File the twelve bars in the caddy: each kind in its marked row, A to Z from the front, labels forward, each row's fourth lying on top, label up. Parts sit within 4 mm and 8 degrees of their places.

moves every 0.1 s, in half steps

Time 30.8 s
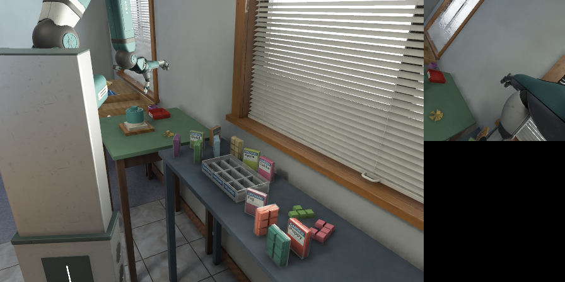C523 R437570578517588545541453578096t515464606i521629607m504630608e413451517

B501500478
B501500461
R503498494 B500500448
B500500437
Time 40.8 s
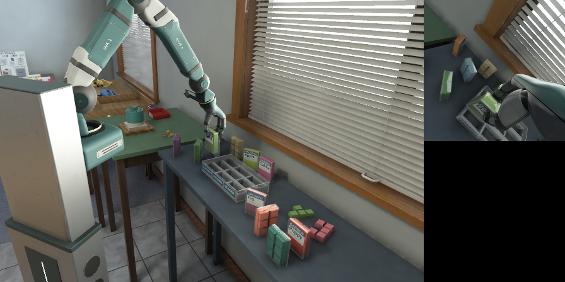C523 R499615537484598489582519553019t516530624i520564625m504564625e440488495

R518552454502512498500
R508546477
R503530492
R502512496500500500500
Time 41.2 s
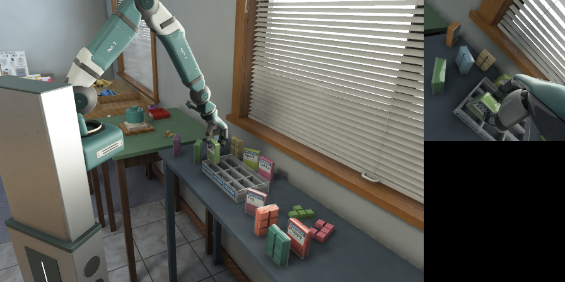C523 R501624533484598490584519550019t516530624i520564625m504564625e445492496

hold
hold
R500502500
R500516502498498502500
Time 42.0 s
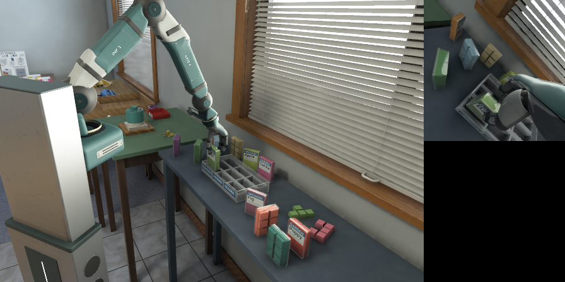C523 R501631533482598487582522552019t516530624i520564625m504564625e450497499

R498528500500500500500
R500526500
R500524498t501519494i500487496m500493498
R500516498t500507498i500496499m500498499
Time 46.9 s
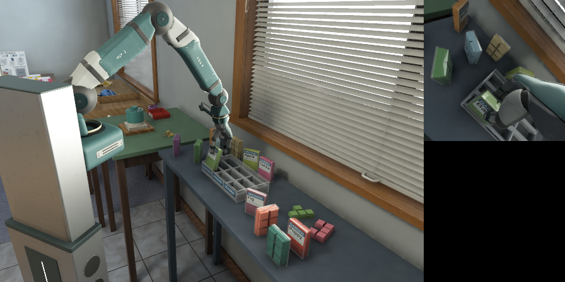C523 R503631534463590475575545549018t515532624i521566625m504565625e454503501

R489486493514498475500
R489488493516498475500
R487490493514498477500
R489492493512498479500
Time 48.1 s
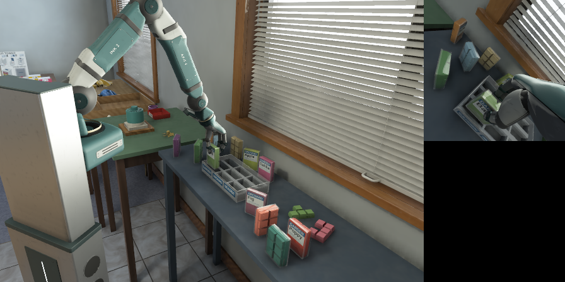C523 R500629533489599489582515555018t515532624i521566625m504565625e448496498

R500518500
R500520498
R500522500500500500500
R500524500
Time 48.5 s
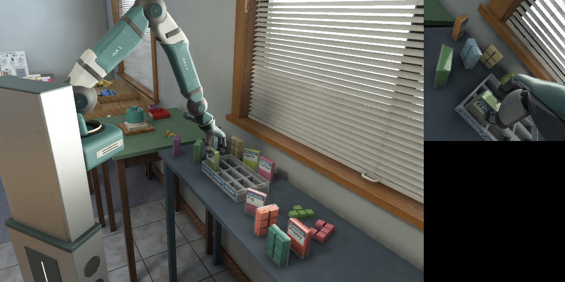C523 R500633533490599489582515555018t515532624i521566625m504565625e451498500

R500522500t502520493i500485495m501492497
R500514500t501507498i500495499m500497499
Rt500499500i500501500m500501500
R502500502t500497500i499503500m500503500
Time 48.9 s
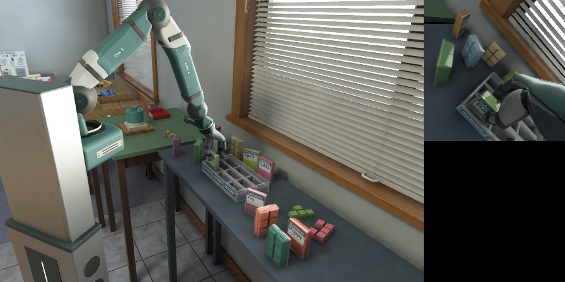C523 R500637533490599489582515555021t515530624i521567626m504566625e453501501

Rt500496500i500505500m500505500
R500500500t500492500i500507500m500507500
Ri500504500m500504500
Ri500501500
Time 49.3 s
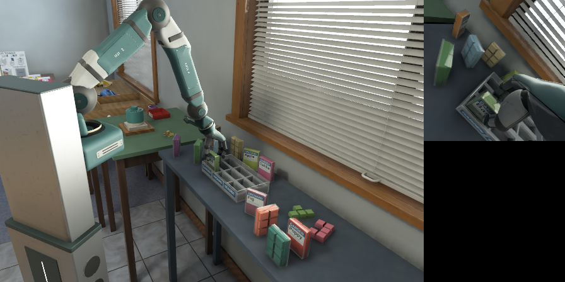C523 R501637533490599489582515555032t515525624i521572626m504571625e453501501

R500496500t500499500i500498500m500499500
R500478500500498500500
R504460502498494498500t500494500i500505500m500505500
R519454508488474495500t500493500i500506500m500507500
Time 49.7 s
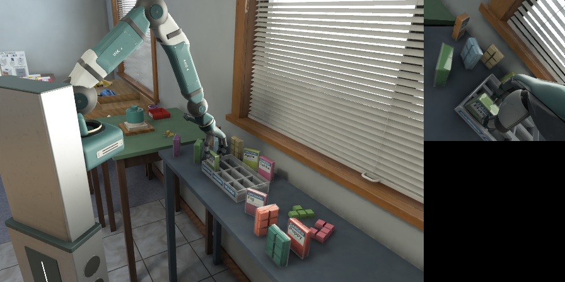C523 R501633533490599488581514556035t515522624i521572626m504572625e451498499

R538458517477454492500
R565468531471442490500
R586476541471440490500
R596480546473444492500
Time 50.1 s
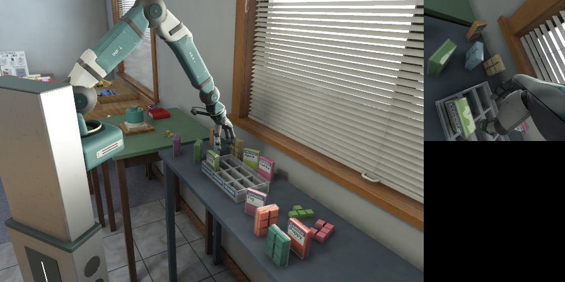C523 R514626538505595469556523579047t515516624i521577626m504578625e451499501

R596484548477450492500
R590488546481456492500
R582494543485466493500
R559504531492478497500
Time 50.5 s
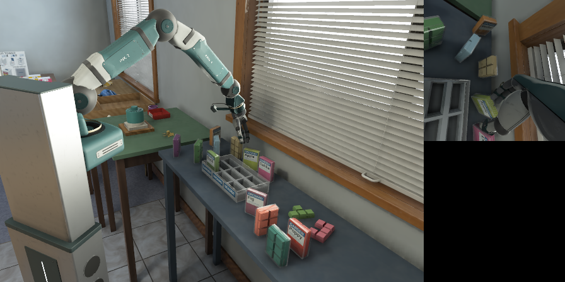C523 R531623546520590460532532589047t515515624i521578626m504578625e459510506

R534514517496488496500
R513512507498494498500
R504504502
hold
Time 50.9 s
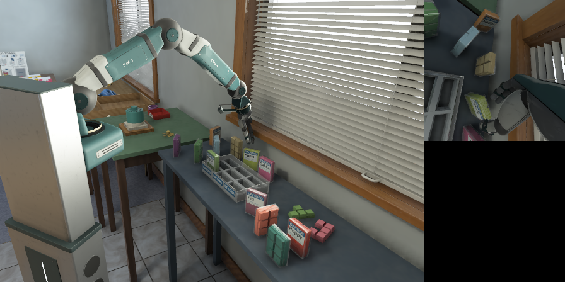C523 R538625550524588459525536590047t515515624i521578626m504578625e461515507

hold
R500514500
R502528502
R504536502498502504500
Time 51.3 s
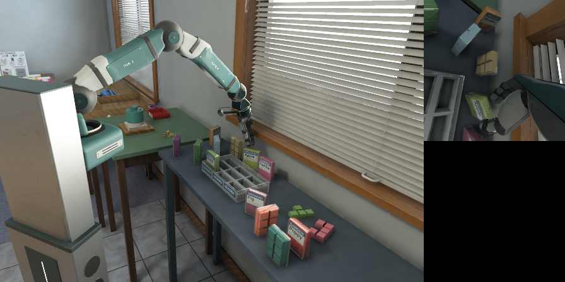C523 R538628550524588459525535590047t515515624i521578626m504578625e462517508

R502536502495504508500
R502536502495504512500
R502536502495504512500t500506500i500494500m500495500
R502534502495504510500
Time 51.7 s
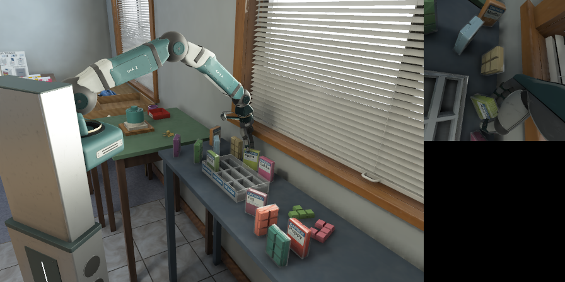C523 R539636550515588455525541588043t515518624i521575626m504576625e465525510

R502528500495504508500i500494500m500495500
R500516500497502506500t500504500i500494500m500495500
R500506500t500504500i500494500m500495500
Rt500504500i500494500m500495500
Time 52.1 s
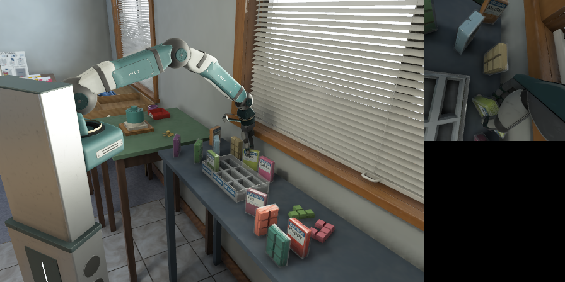C523 R539639550511587453524544587031t515523624i521568626m504570625e467530511

Rt500504500i500493500m500495500
Rt500499500i500498500m500495500
Rm500495500
Rm500495500
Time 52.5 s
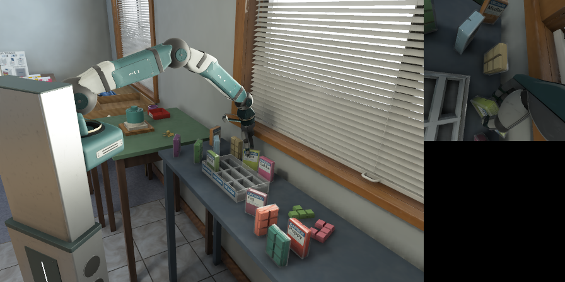C523 R539639550511587453524544587028t515522625i521566626m504564625e467530511

Rm500495500
Rm500495500
Rm500495500
Rt501508499i500494499m500499499
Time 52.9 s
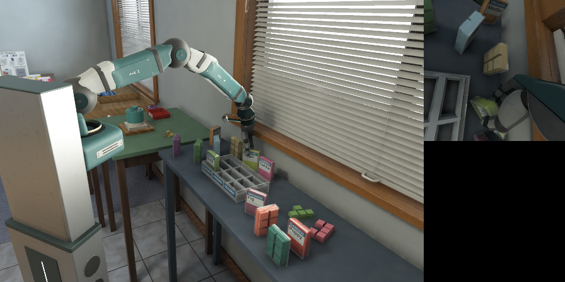C523 R539639550511587453524544587027t515521625i521566626m504560626e467530511

Rt501519495i500487496m501496497
Rt502529492i500482494m501493496
Rt502529491i499481493m501491496
Rt503527491i499481493m500489496
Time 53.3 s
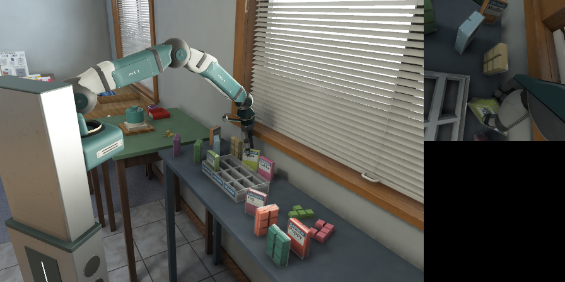C523 R539639550511587453524544587020t515527624i521563625m504561625e467530511

Rm500489495
hold
R498498498
R494480497
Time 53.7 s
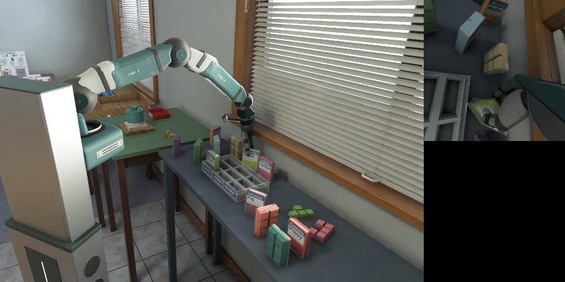C523 R538639550511587453524544587019t515527624i522563625m504560625e467530511

R489456493
R481428484502504498500
R469412471504512498500
R458412451508524497500
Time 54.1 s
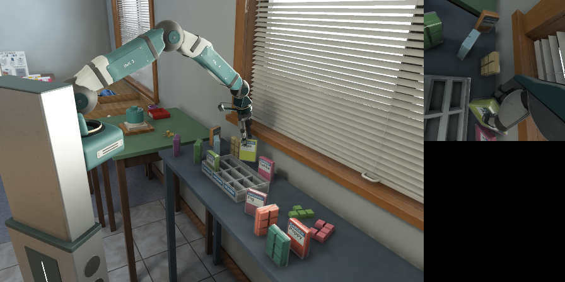C523 R533624546510589455530541586019t515527624i522563626m504560625e462517507

R448426432512536497500
R443442421518546496500
R438456413520552496500
R436468407522556496500
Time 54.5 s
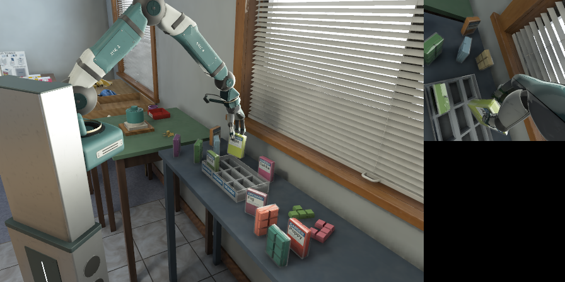C523 R521612529499594465559528576019t515527624i522563625m504560625e451496496

R438484407522556496500
R451516426518544496500
R469548448512530497500
R488558473506516499500
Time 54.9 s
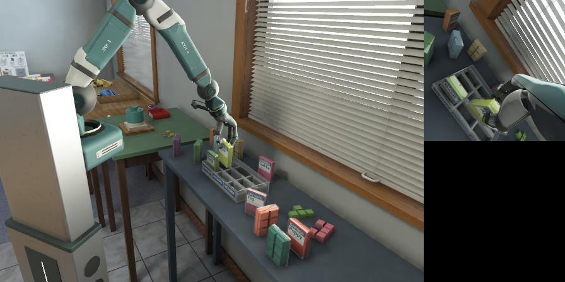C523 R511618517494597478579518558019t515527624i522563625m504560625e445489488

R497546490
R500524496
R500508498
hold
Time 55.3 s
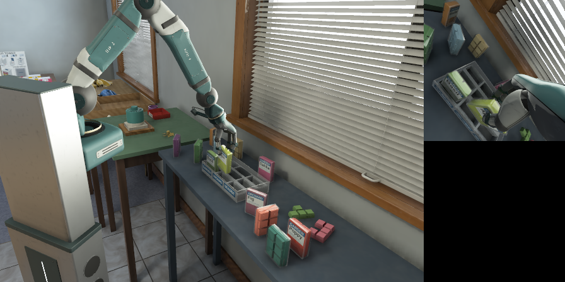C523 R511622516494597479580518558019t515527624i522563625m504560625e448492489

hold
R502512500498498502500
R504524500496496504500
R504528502496496504500
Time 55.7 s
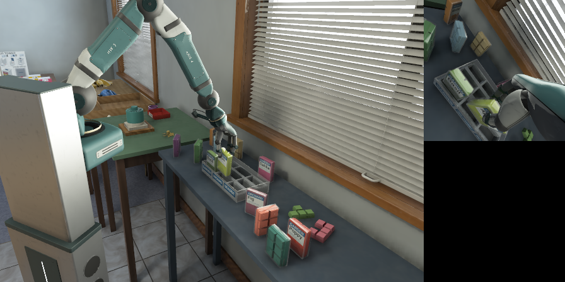C523 R511626516492597477578520559019t515527624i522563625m504560625e450494490

R502522502
R498520500
R498520500
R500522500
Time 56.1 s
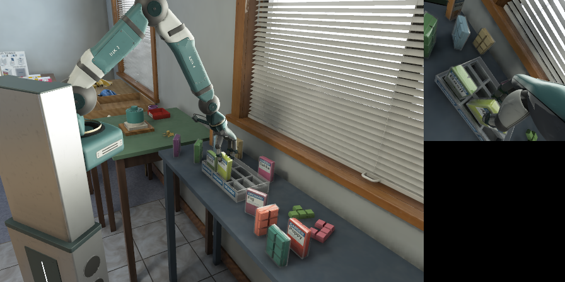C523 R511630516492597476578521559019t515527624i522563625m504560625e453497491

R502522500
R500524498
R500524500t503520494i499485495m501491497
R500516500t501507499i499495499m500497499
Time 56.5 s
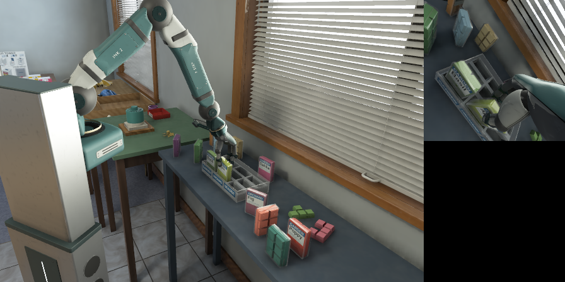C523 R511635516492597476578521559019t515527624i522563626m504560625e456500492

R502504502t500499500i500501500m500501500
Rt500497500i500503500m500503500
R500498500t500496499i500505499m500505499
Rt500494500i500509500m500511500
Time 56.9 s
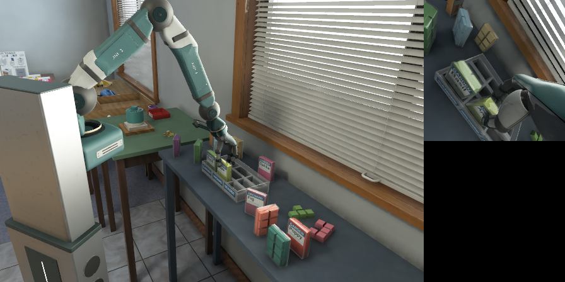C523 R512635516492597476578521559027t515523624i522567625m504564625e457500492

Ri500506500m500509500
Rt500499500m500505500
R500496500t500502500i499500500m500501500
R504480500
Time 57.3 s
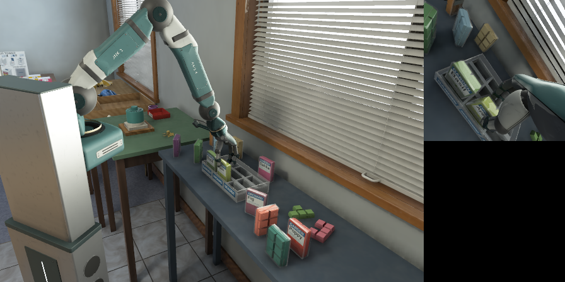C523 R512635516492597476578521559035t515521624i521572626m504571625e457500492

R514464501502502496500t500496501i500505500m500505500
R543460504509508487500i500505500
R573464508514514479500t500496500
R591474510518516474500
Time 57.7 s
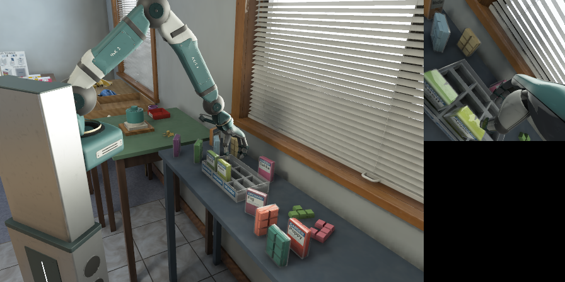C523 R523627518501599484584508554044t515517625i521576626m504576625e455498490

R597484512519516470500
R599488511519516470500
R599490511519516470500
R595494510519514470500
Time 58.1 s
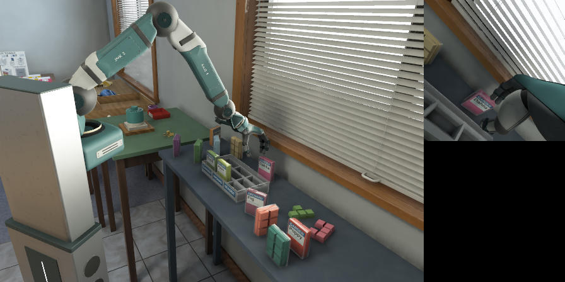C523 R542624520517598495588487545044t515517624i521576626m504576625e461504490

R587500509518512472500
R563508507514508479500
R537514505509504487500
R516512503503502494500
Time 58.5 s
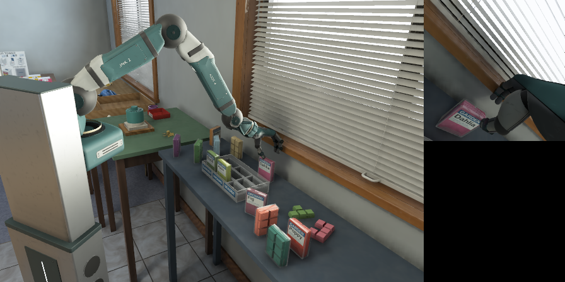C523 R557626522532595503588470537044t515517624i521576626m504576625e467512490

hold
hold
hold
R500514500
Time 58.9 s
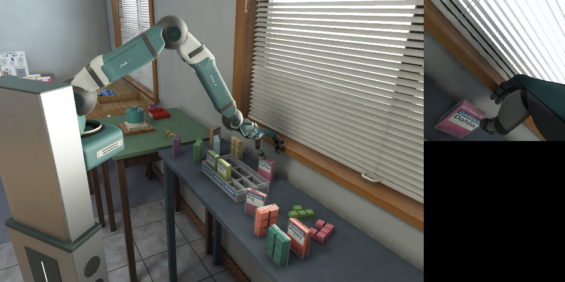C523 R557626522532595504587469537044t515517624i521576626m504576625e467513490

R500528500502502500500
R500536502
R500536502t500506500i500494500m500495500
R500534500
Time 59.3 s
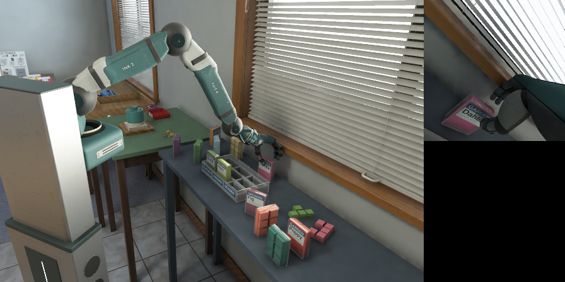C523 R557634523532595504588469536039t515520624i521574626m504574625e470518491

R502530500i500494500m500495500
R502518500t500504500i500494500m500495500
Rt500503500i500494500m500495500
R498500500t500503500i500494500m500495500
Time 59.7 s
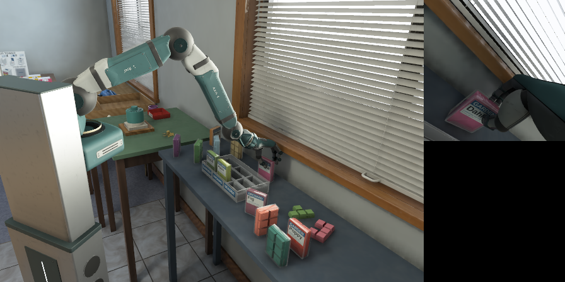C523 R557637523532595504588468536028t515524624i521566626m504568625e472521492

Rt500504500i500494500m500495500
Rt500504500i500494500m500499500
Rt500499500i500494500
Rt500505499i500496499m500497499
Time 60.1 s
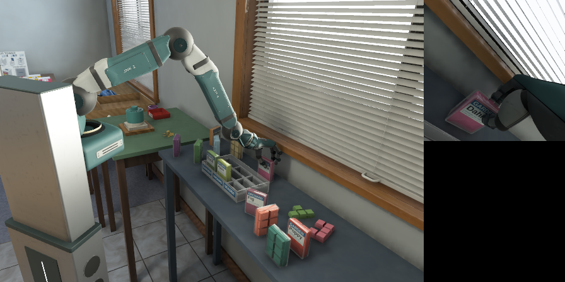C523 R557636523532595504588468536025t515525625i521561626m504567626e472521492

Rt501516496i499490496m500493498
R498498500t503527491i499485493m500490496
R490482503500500502500t503529490i499483493
R476460506t503529490i499482493m501491497
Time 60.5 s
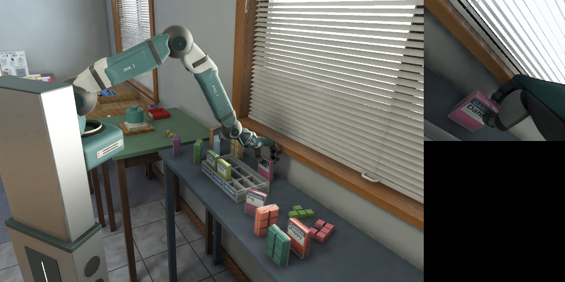C523 R556636523532595504588469536020t515527624i521560625m504564624e471520492

R459434512502498504500
R443420515503498506500
R427418518503498508500m500492497
R414430522505498512500
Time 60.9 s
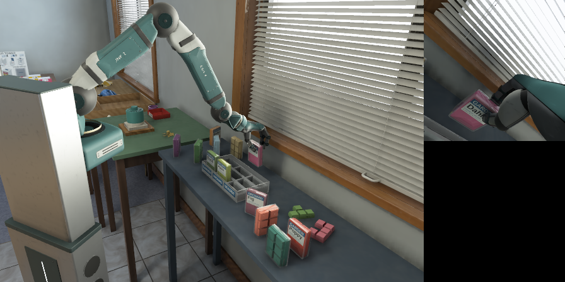C523 R543619526527596507588472537019t515527624i520560625m504564625e461504491

R402454527505496514500
R394480527503494514500
R396504527503494514500
R406518526503494512500
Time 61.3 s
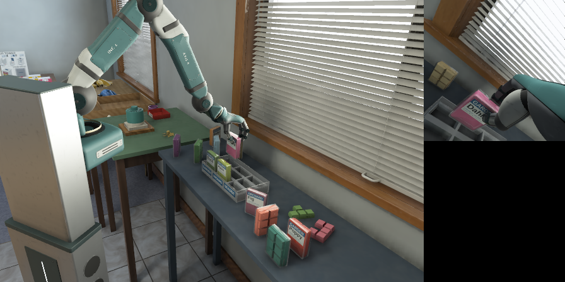C523 R524615531520598510589478540019t515527624i520560625m504564625e450494492

R435528520503496508500
R465530513501498506500
R485522507
hold
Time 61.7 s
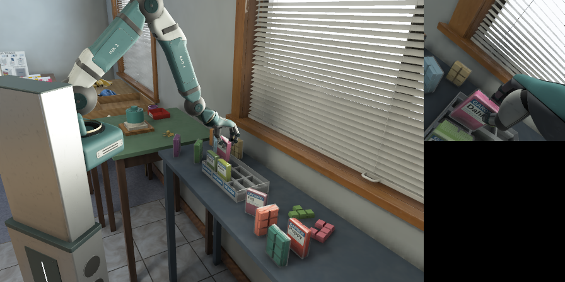C523 R514621533515598512589482541019t515527624i520560625m504563625e449495495

hold
R498498500500500500500
R500502502
R500512502504502502500
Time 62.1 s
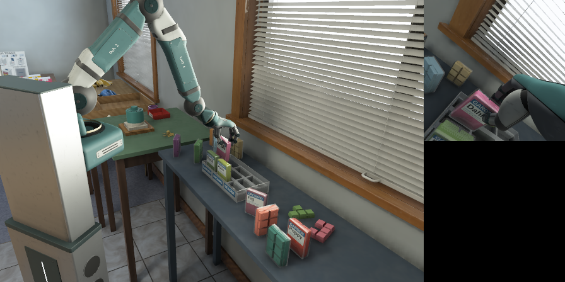C523 R514621533515598512589481541019t515527624i520560625m504563625e449495495

R500524502506506503500
R498528500
R500524500502502502500
R498522500
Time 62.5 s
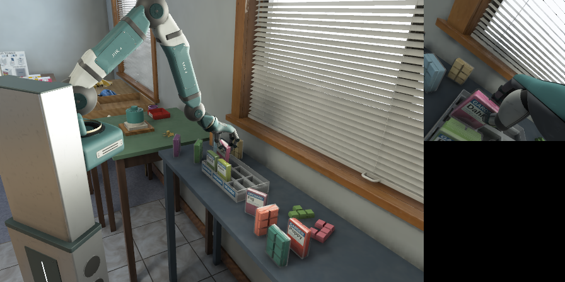C523 R514626534514598514591482538019t515527624i520560625m504563625e453498496

R500520500
R500520500
R502522500498500502500
R502524500498500504500
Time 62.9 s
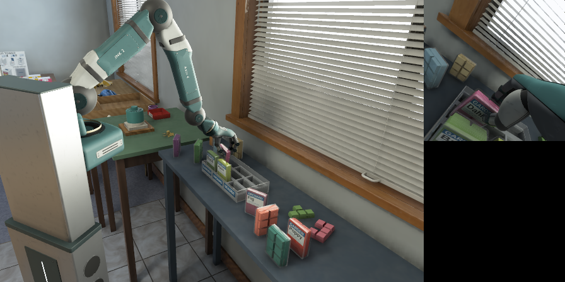C523 R514631534512598513591483538019t515527624i520560625m504563625e455502498

R502526502497500506500t501522493i500486495m500495498
R502516502t500508498i500495498m500498499
R502504502t500499500i500501500m500501500
Rt500497500i500503500m500503500
